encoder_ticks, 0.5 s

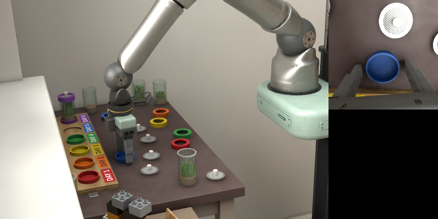R joints -15 49 -10 91 11 41 -7, 608 87 22, 0 0 -100, -13 99 0, 69. Torso joints 480. Camera 842 1422 659, -24 -90 -36, -96 28 -5
1872,2607,1937,3078,2176,2516,1972,69,480

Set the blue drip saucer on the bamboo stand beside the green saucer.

1874,2608,1938,3079,2176,2514,1970,52,480
